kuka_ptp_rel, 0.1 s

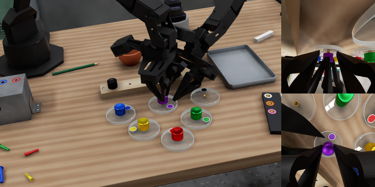R joints 46 30 83 0 66 168, 395 -128 753, 0 0 -100, 84 -54 0, 23. L joints 61 42 81 -9 3 10, 381 -107 743, 40 -70 -59, 87 49 0, 36. Camera 1090 -263 1258, -81 10 -57, 18 98 -9

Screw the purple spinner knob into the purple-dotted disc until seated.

R: PTP_REL {A1 0.00, A2 0.00, A3 0.00, A4 -0.02, A5 0.00, A6 -6.30}
R: GRIP(38.5)
L: GRIP(36.4)
